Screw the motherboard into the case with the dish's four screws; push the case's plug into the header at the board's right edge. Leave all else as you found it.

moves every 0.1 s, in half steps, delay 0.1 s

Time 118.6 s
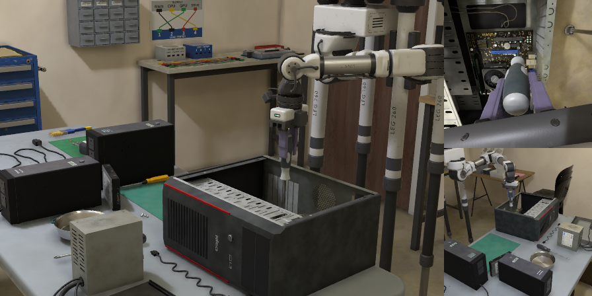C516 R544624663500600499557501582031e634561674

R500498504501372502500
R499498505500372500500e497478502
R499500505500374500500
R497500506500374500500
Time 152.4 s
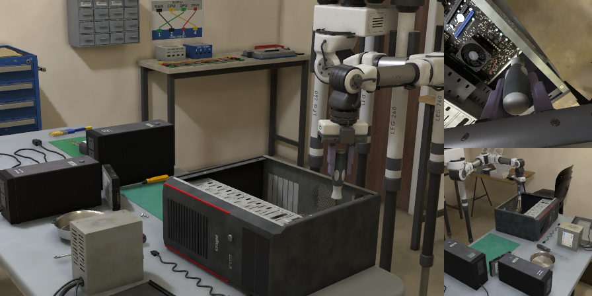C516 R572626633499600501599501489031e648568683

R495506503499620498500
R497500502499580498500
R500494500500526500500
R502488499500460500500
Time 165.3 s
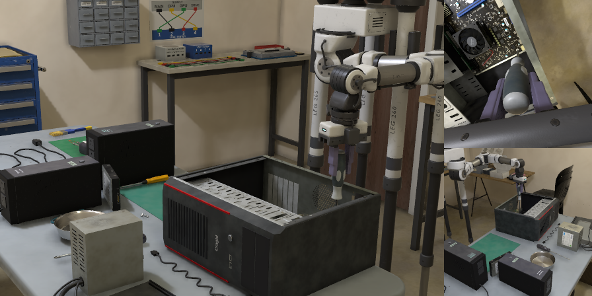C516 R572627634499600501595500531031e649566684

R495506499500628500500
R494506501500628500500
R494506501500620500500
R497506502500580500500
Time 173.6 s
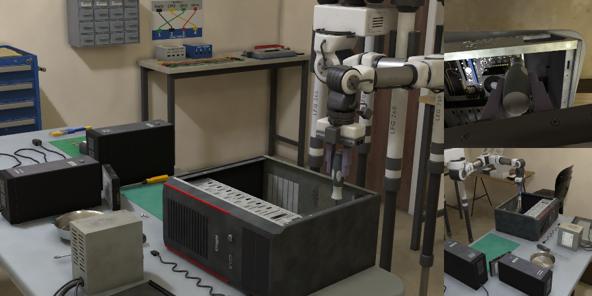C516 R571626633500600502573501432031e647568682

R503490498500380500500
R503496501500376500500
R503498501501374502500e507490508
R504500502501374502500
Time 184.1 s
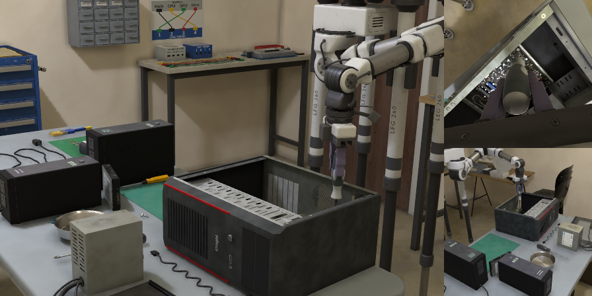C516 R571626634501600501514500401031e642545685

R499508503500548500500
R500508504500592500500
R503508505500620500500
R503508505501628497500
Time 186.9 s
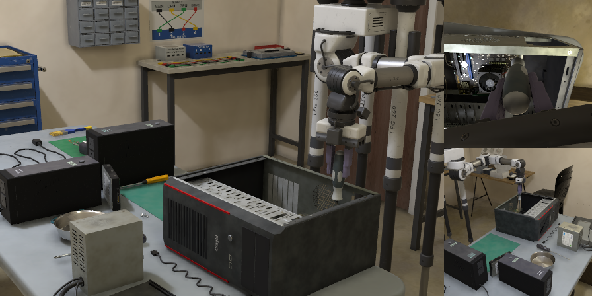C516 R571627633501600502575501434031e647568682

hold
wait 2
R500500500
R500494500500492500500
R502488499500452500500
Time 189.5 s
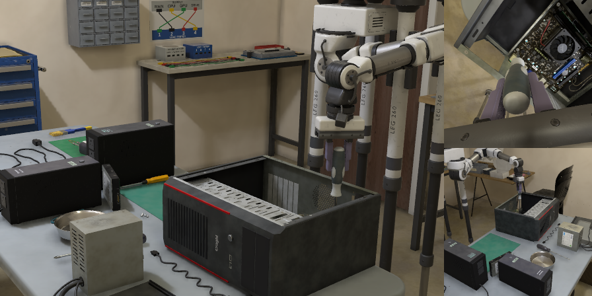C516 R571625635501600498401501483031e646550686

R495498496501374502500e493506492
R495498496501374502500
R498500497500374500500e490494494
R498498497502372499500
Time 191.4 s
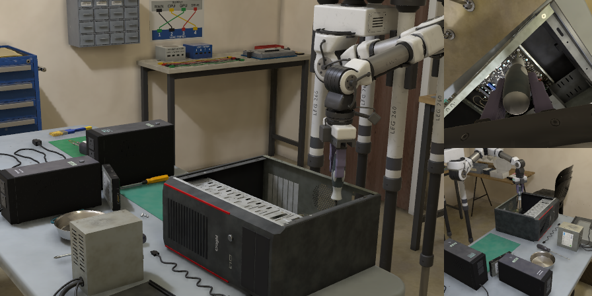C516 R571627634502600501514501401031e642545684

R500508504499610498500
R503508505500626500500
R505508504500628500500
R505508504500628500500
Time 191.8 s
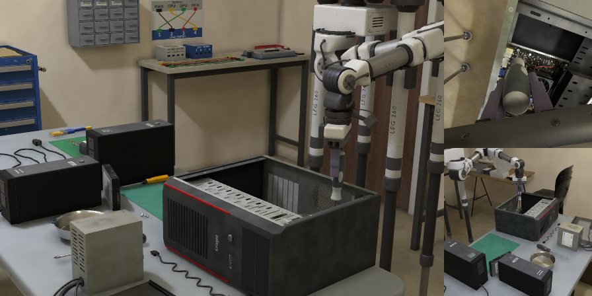C516 R571627635502600500454501411031e643548684

R505508504499628498500
R506508503499628498500
R505508501499628498500
R507508500501628497500
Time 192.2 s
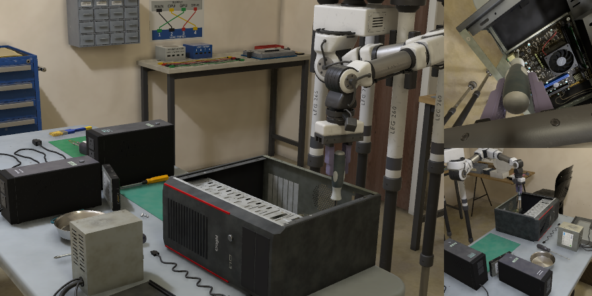C516 R571627635500600497401500489031e647554685

R506508499501628497500
R508508498499628498500
R507508496499628498500
R507508496499628498500
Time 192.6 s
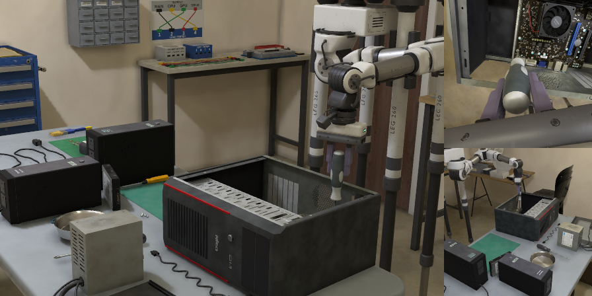C516 R572627635498600498420500560031e649557686

R504508495499630498500
R502508496498630497500
R501508495498630497500
R500508493499630498500
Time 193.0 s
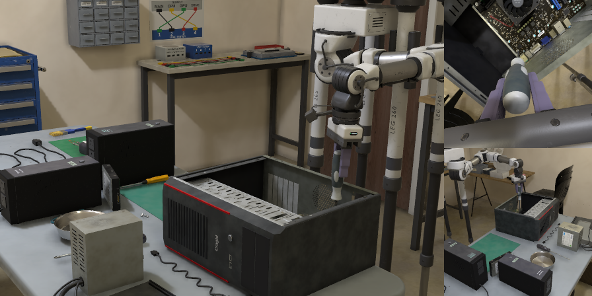C516 R573627635497600500504500600031e650562685

R500508493499630498500
R498506497497630499500
R498506497497630499500
R498506497497630499500
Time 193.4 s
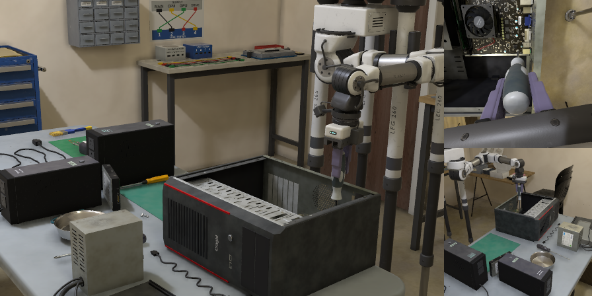C516 R573627634498600502579500561031e649565684

R495506496497630499500
R496506498497630499500
R495506499497630499500
R496506500498630501500
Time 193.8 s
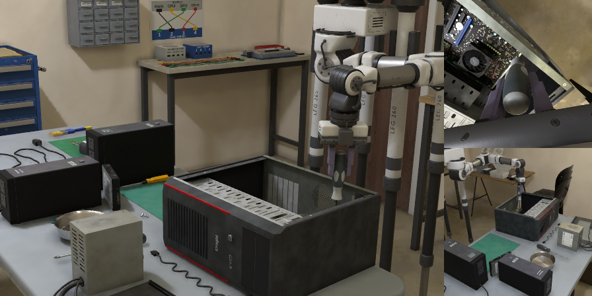C516 R572627633500600503599501490031e648567683

R496506500497604499500
R498508501500558500500
hold
hold
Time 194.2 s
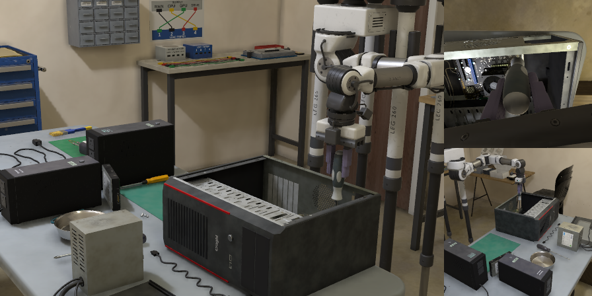C516 R571627633501600503572501430031e647568682

hold
R500500500
R500494500500494500500
R502488499500454500500
R503486501500408500500
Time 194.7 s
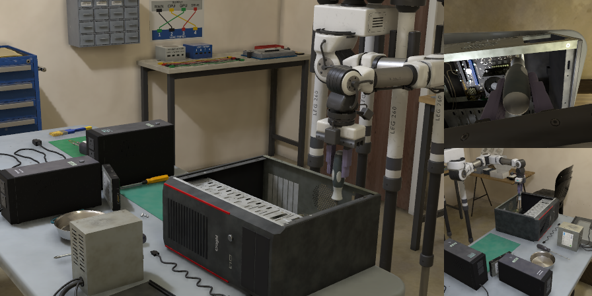C516 R571627633501600503573501432031e647568682

R504490500500380500500
R503496498500374500500e506492506
R502498499500374500500
R501500502500374500500
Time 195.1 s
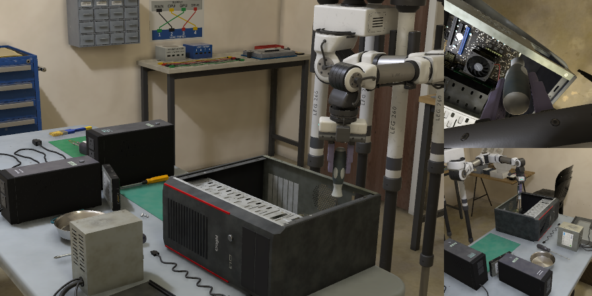C516 R572625633499600502600501506031e648565683

R502500503501374502500
R504500502501374502500
R504498502501374502500
R502498503500374500500
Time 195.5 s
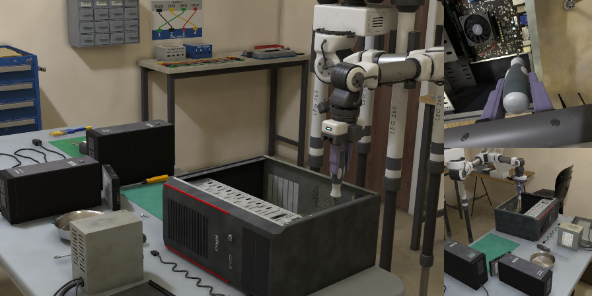C516 R572625634498600501569501572031e649563684

R500498504502372499500
R499500505503372501500e500482504
R499500505501374502500
R498500504500374500500
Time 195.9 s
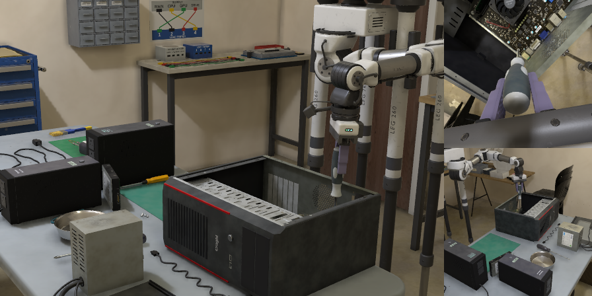C516 R572625635498600500478500598031e649558686

R497498502500374500500
R495498503500374500500
R495498503500374500500e490478499
R495498503500372500500
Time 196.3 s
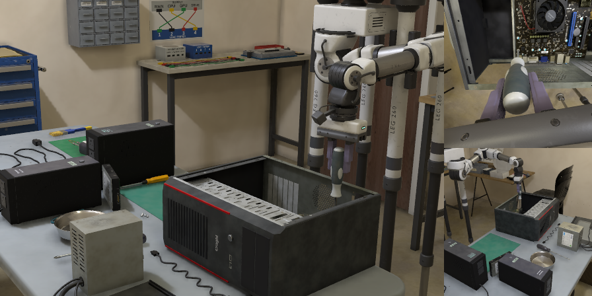C516 R572625635500600498412501547031e647552686

R494500501501372502500
R496500500501374502500
R495498499500374500500e488488495
R496498498500374500500e493506492
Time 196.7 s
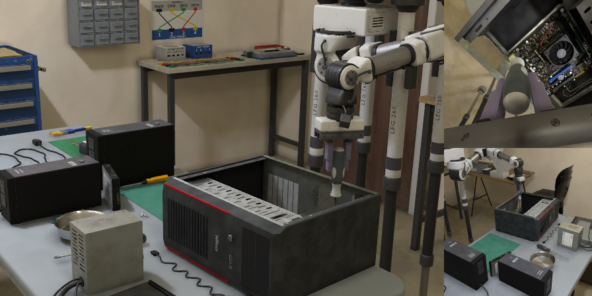C516 R571625635501600499407500463031e645548685

R495500496500372500500
R497498495500372500500
R498498497500374500500e485476497
R498498497501382502500
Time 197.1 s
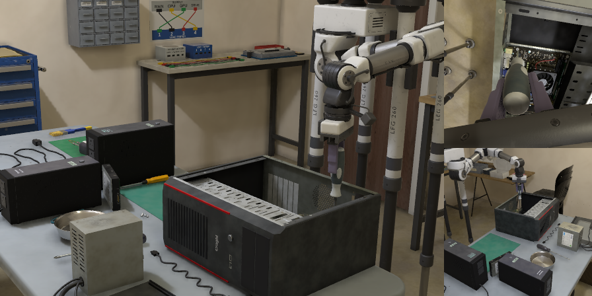C516 R570625635502600499459501409031e643547684

R499500498501422502500
R500500500500466500500
R500500500500494500500
hold
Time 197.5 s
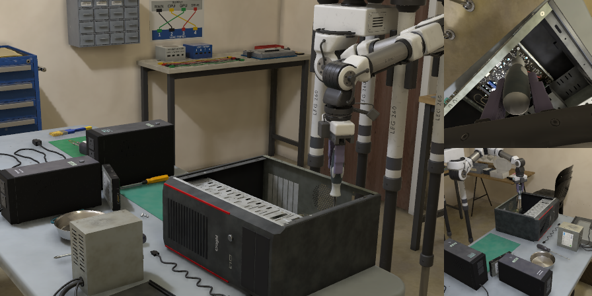C516 R570625634502600501514500401031e642544685

hold
R502504499
R506508499
R506510499
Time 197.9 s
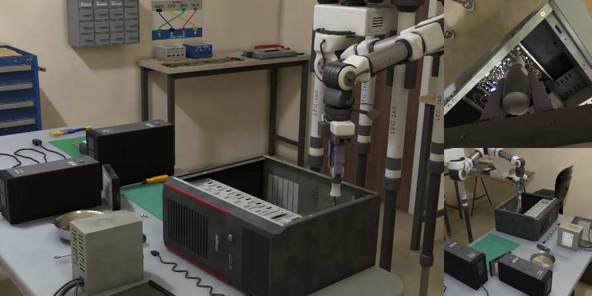C516 R570625634502600501514501401031e642545684

R503510501
R500510500
R500510500500508500500
R501508502500548500500
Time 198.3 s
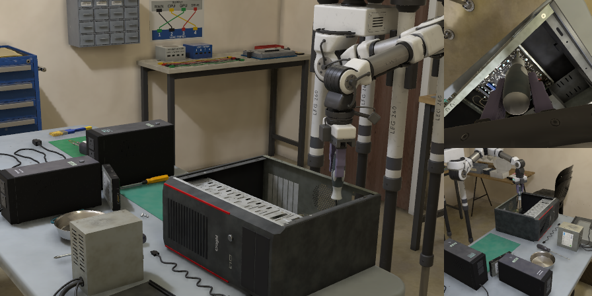C516 R571627634502600501514501401031e642545684

R500508504500592500500
R500508504500620500500
R503508505500628500500
R503508505500630500500
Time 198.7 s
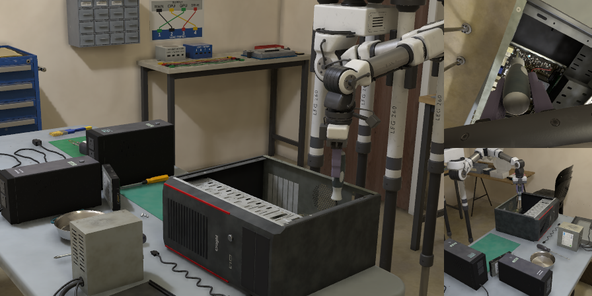C516 R571627635502600500455501411031e644549684

R505508504500630500500
R504506502500628500500
R505506501500628500500
R505506501500630500500
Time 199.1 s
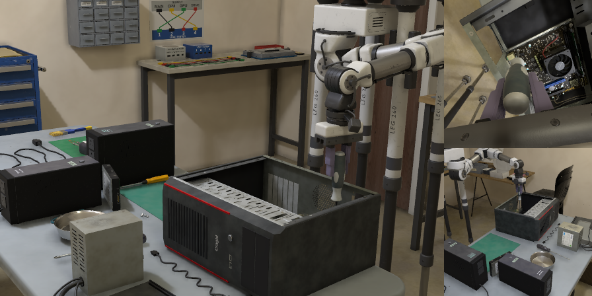C516 R571627635501600498403500477031e647554685

R505506501500630500500
R506504499500630500500
R506504499499630498500
R505504497499630498500
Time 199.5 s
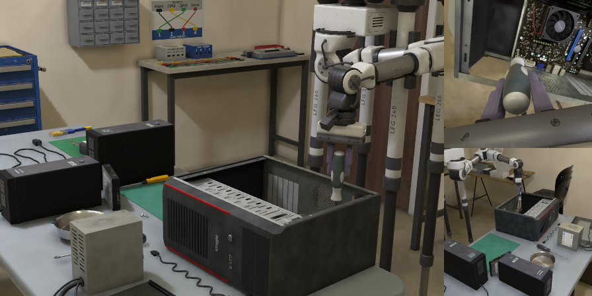C516 R572627635499600498414500551031e649557686

R502504496499628498500
R503504494499628498500
R501504495499628498500
R501504495499630498500
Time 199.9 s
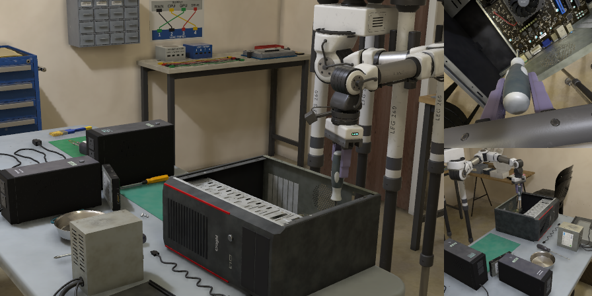C516 R573628635498600500494500600031e650562685

R500504496499630498500
R500504496499630498500
R498504497499628498500
R498504497499628498500
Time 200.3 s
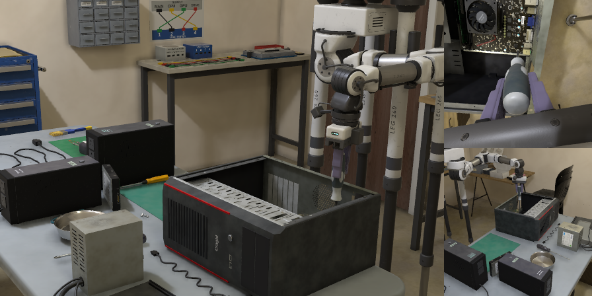C516 R573628634498600501573500568031e649565684

R496504498499628498500
R496504498499630498500
R496504498499630498500
R496504500500628500500
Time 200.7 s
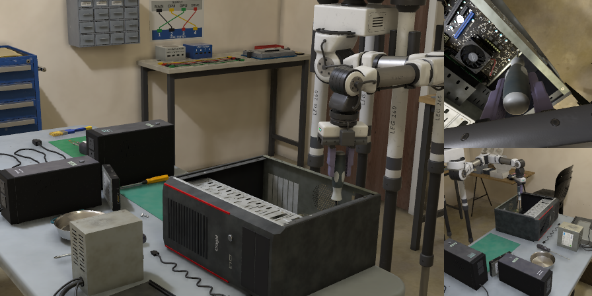C516 R572628633500600502599501488031e648567682

R497504502498620501500
R498504501498582501500
hold
hold
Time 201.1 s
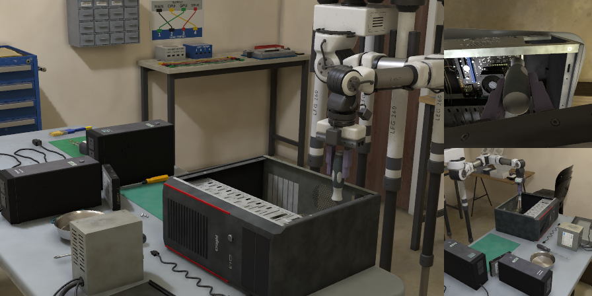C516 R571628633500600502571501429031e647569682

hold
R498498501
R500492500499494498500
R500488500500454500500
R502486499500406500500
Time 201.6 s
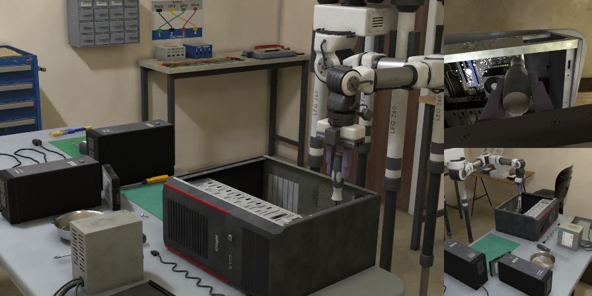C516 R571627633501600502572500431031e647567682

R503492498501378502500
R503496498500374500500e506492506
R504498500500374500500
R504498502500374500500
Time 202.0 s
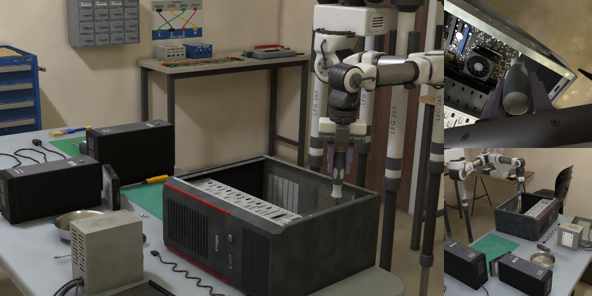C516 R572626633499600502600501494031e648566683

R504498502501374502500
R502500503501374502500
R502500503503374501500
R502500503501372502500
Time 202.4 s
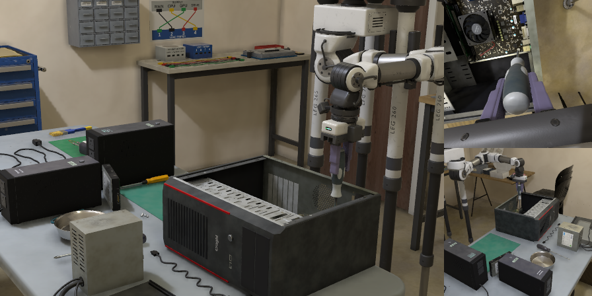C516 R572625634498600501561500579031e649562685

R500498504500372500500
R499498505500374500500e500484504
R497500506501374502500
R498500504501374502500
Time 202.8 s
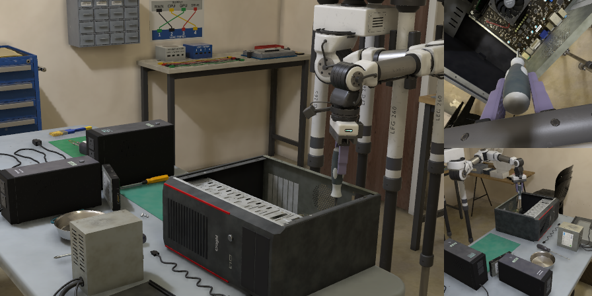C516 R572625635498600499479500598031e649559686

R497498502500372500500
R495498503502374499500
R495500503500374500500
R497500502501374502500
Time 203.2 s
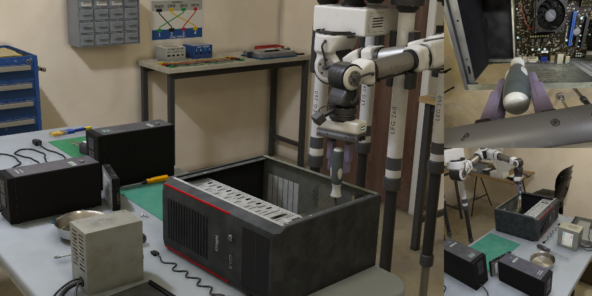C516 R572625635500600498417501556031e648554686

R496498500500372500500e487476498
R495498499500372500500
R495498499500372500500
R495498499501374502500e494500494
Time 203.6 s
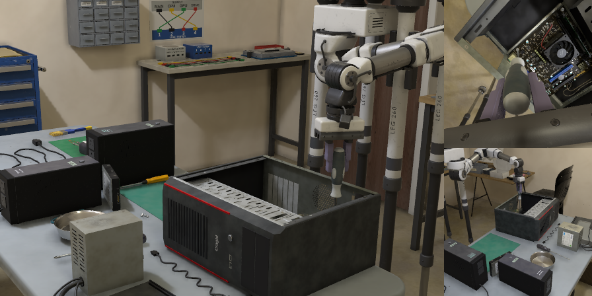C516 R571625635501600499404501473031e645549685

R496498498501374502500e499510494
R497500495500374500500
R500500496502372499500
R498498497500380500500
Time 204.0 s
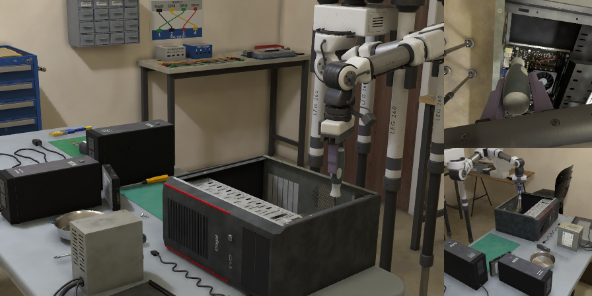C516 R570625635501600500458500409031e644548684

R499498498500422500500e493488500
R499500498500466500500
hold
hold
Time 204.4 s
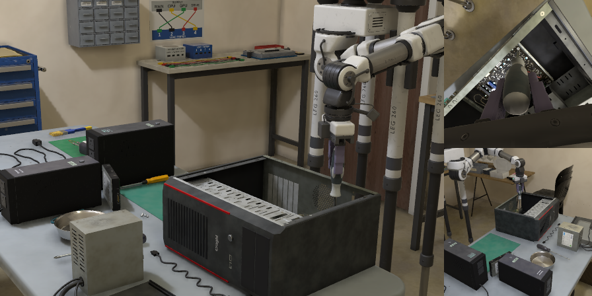C516 R570625634502600501514501401031e642545684

hold
R503504501
R504508500
R504510500
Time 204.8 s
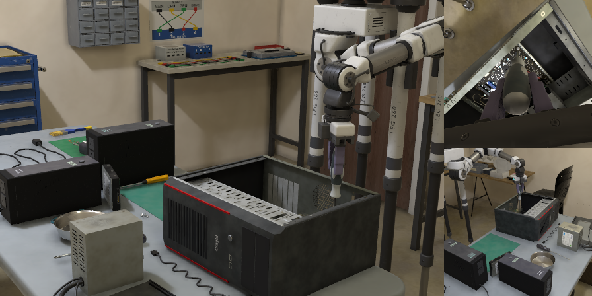C516 R570626634502600501514501401031e642545684

R503508501
R503510501
R500510500500508500500
R501510502500548500500
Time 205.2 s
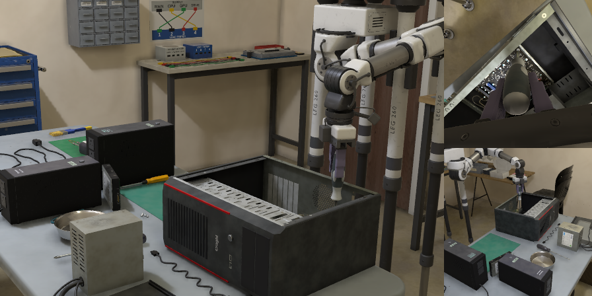C516 R571627634501600501514501401031e642546684

R499510503500594500500
R502510503500620500500
R503510505500628500500
R503510505500630500500
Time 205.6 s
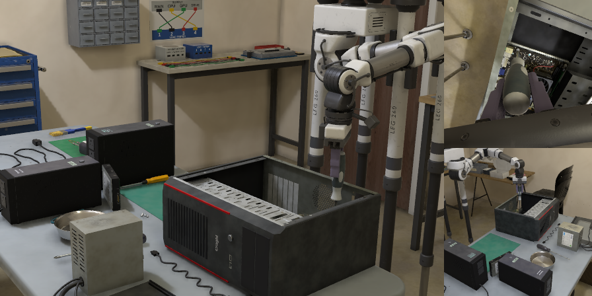C516 R571627635501600500446501416031e644550684

R505510504500632500500
R505510504500632500500
R506510503500630500500
R505510501499630498500
